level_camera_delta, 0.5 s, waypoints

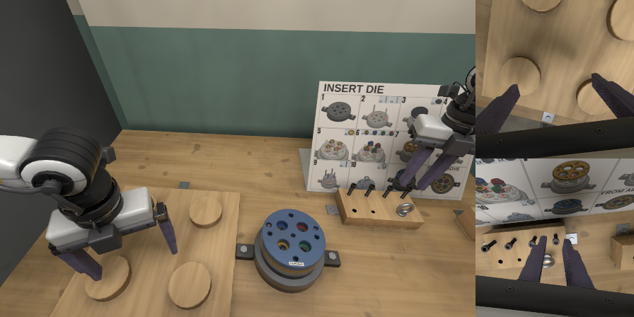R 426 409 355, 0 100 0, 94 0 -33, 28. L -194 432 181, 0 100 0, 94 0 35, 128. Base. Camera 503, 0 68 73, 100 0 0

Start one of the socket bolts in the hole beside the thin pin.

R501518498500500500472 L500500500500500500500 B500500500
